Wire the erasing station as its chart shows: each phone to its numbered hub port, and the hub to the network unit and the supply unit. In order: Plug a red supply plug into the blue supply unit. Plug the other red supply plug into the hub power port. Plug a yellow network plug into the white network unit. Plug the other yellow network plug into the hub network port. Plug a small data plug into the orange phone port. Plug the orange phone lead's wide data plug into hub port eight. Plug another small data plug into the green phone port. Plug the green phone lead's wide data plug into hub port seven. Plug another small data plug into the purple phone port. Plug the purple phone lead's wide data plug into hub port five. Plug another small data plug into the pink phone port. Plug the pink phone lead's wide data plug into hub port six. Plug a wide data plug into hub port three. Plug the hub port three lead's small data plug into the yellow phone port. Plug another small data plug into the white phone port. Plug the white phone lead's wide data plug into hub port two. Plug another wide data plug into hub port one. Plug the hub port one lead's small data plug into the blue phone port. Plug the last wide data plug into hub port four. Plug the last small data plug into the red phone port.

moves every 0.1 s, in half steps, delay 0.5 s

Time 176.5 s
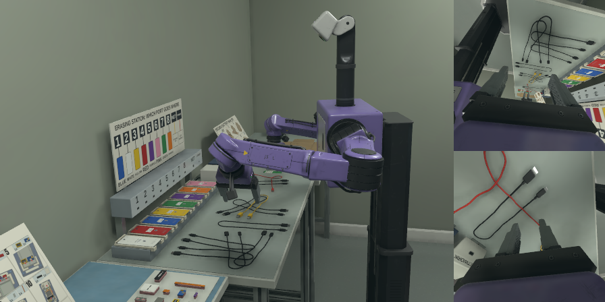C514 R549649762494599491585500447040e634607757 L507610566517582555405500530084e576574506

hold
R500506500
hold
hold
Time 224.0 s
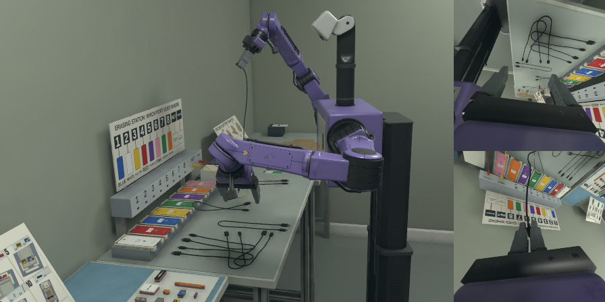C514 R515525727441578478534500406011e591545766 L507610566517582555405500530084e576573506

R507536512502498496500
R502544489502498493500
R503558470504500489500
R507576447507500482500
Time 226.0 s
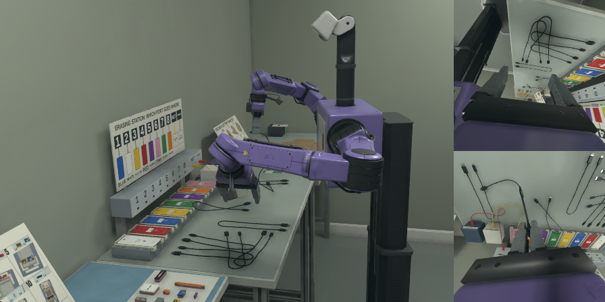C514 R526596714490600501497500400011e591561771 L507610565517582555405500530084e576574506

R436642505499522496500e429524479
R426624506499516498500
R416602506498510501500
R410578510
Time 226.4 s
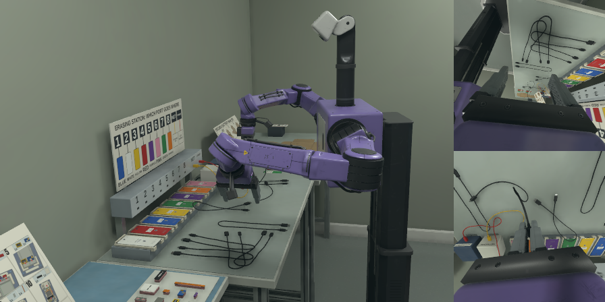C514 R517620715497600501483500401011e583562770 L508610566517582555405500530084e576574506

R412562514
R418548517
R424538520e450522467
R436530518e463522475
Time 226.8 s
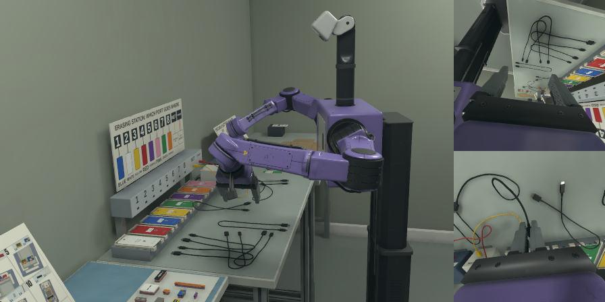C514 R507643715501600501472501404011e571565766 L507610566517582555405500530084e576574506

R448524517
R461514515
R468506511
R476500508500500500500
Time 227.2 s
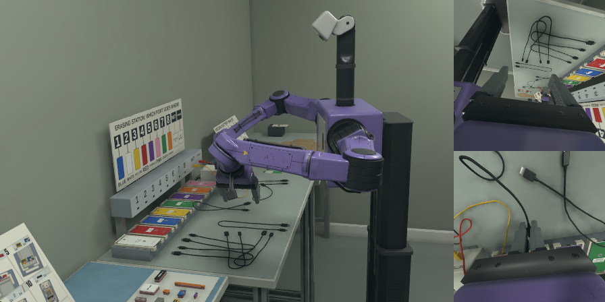C514 R493654717501600500470500404011e560568760 L507610566517582555405500530084e576574506

R479498506
R480498507
R479500506
R480500507
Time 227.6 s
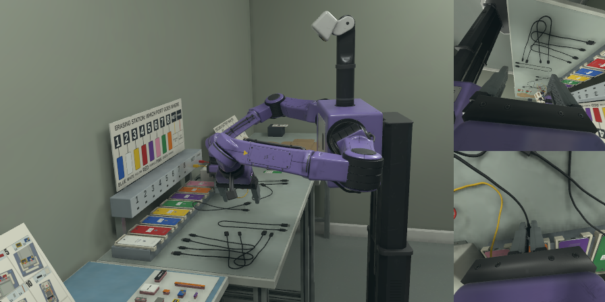C514 R485658720500600500470500404011e554571756 L507610566517582555405500530084e576574506

R479500508
R479500508
hold
hold
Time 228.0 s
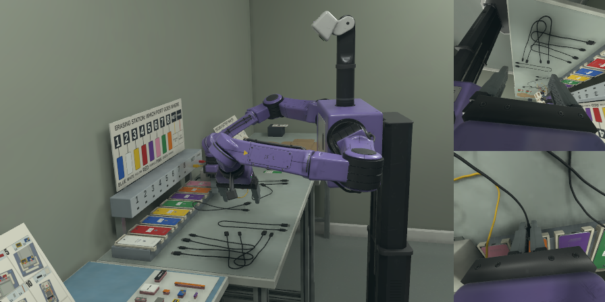C514 R482658721500600500470500404011e552571754 L507610566517582555405500530084e576574506

hold
hold
R492500503
R498500501501500504510
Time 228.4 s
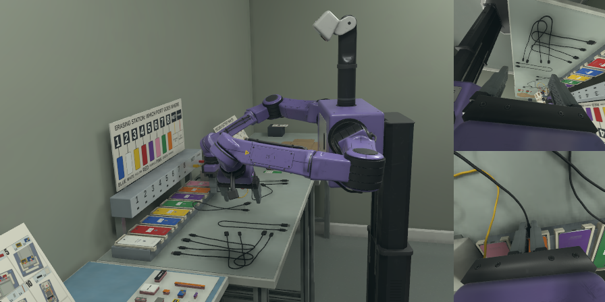C514 R481658721501600500470500404011e550572753 L508610565517582555405499530084e576574506

R498500501501500504506
hold
hold
hold
R498498501500500500500
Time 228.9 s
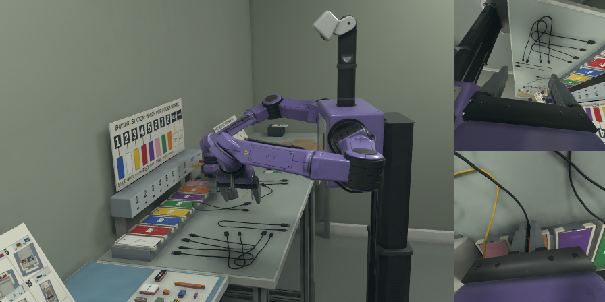C514 R480658721501600500470500404011e550572752 L508610565517582555405499530084e576574506

hold
R503498500
R504498499
hold
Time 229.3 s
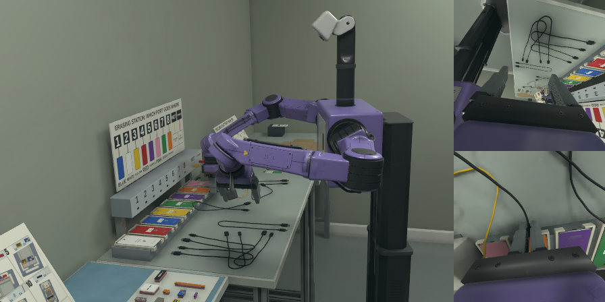C514 R480658721500600500470500404013e551571753 L508610565517582555405500530084e576574506

hold
R502496499
R504488499500502500523
R512472499500504500500
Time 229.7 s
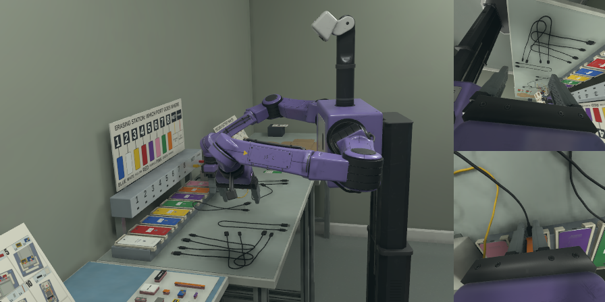C514 R480657721500600500470500404017e551571753 L507610566517582555405500530084e576574506

R525458503501512502500e527484522
R561454521501536502500e559480545
R597454539502562503500e594478564
R627460555504582505500e624484574
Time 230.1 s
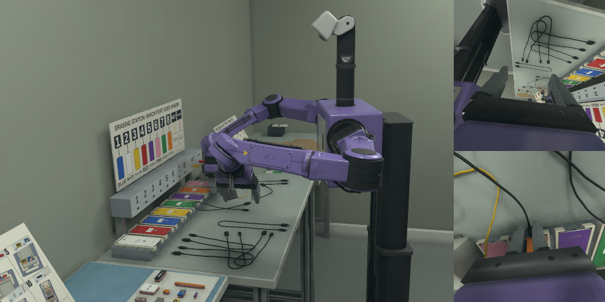C514 R481657721500600500470500404019e551571753 L507610566517582555405500530084e576574506

R640462559504592505500e643500573
R646462560504594505500e655520563
R645462559505596504500e660542549
R643462557507596502500
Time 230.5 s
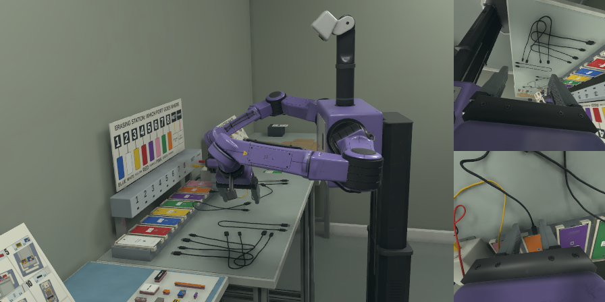C514 R486651723499600501460500408040e555568757 L507610565517582555405500530084e576573506

R643466557507596500500
R639474558507592500500
R628486553506584498500
R591508537506560498500
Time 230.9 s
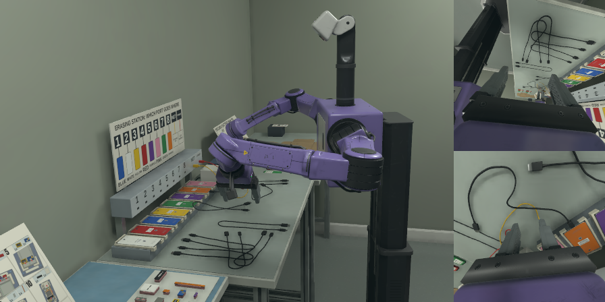C514 R506645731496600503424500435040e578567769 L508610566517582555405500530084e576573506

R550528520
R519530508
hold
hold
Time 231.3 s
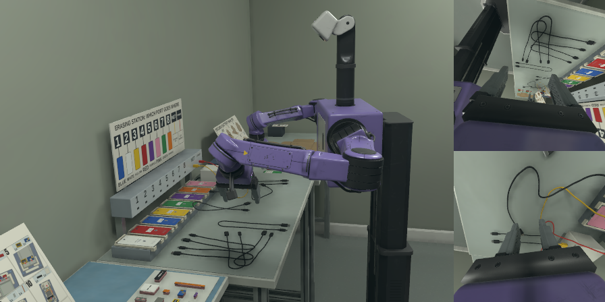C514 R532638742498600508401499489040e606580773 L508610566517582555405500530084e576573506

hold
hold
R500500500
R497504510500492500500
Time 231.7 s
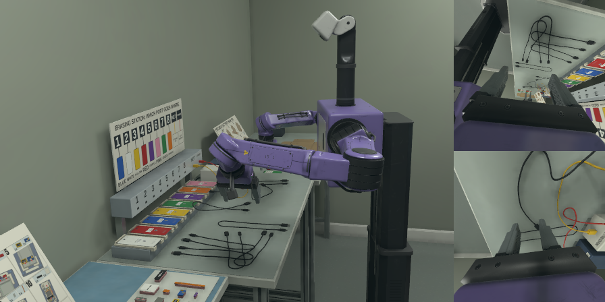C514 R541642745500599511400500509040e618587770 L508610566517582555405500530084e576573506

R495508526500478500500
R493514550500458500500
R493520573500440500500
R491530584499432498500
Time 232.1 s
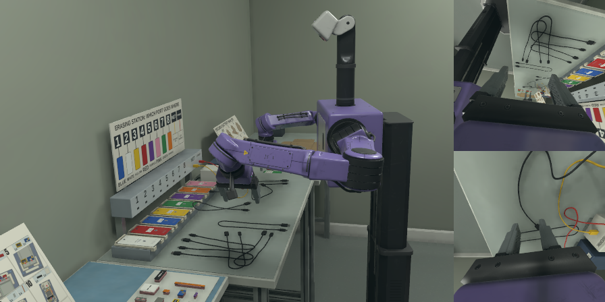C514 R541642746501599511400500509040e618587770 L508610566517582555405500530084e576573506

R490542583500432500500
R491548567500444500500
R495548539
R498538517
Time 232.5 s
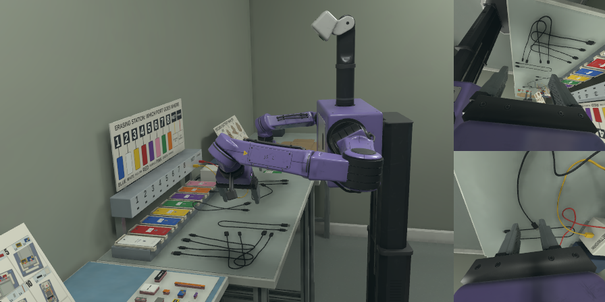C514 R540644750499599511400500494040e620588769 L507610565517582555405500530084e576573506

hold
R500510500
hold
hold
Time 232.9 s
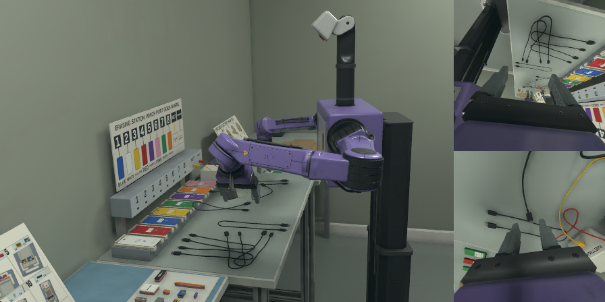C514 R538650763496599509409500459040e624593767 L507610566517582555405500530084e576573506

hold
R504516489500498500485e505510496
R510532480
R510548477
